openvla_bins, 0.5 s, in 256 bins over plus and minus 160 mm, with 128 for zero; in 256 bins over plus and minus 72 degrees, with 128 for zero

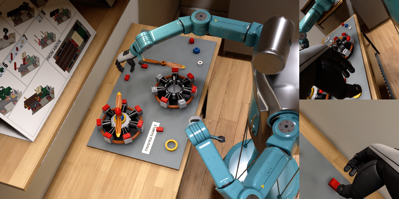R -115 -149 1773, 8 60 80, -98 -12 18, 32, tips 15 24 124, 21 71 126, 4 70 125. L 184 141 1386, 7 59 80, 4 80 -59, 28, tips 15 -25 125, 22 -68 126, 4 -68 126. Base. Camera 1427, -7 -59 -81

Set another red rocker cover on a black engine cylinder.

124 132 143 128 130 131 85 128 128 128 128 128 128 128 128 128 128 128 128 128 128 128 76 128 128 128 128 128 128 128 128 128 128 128 128
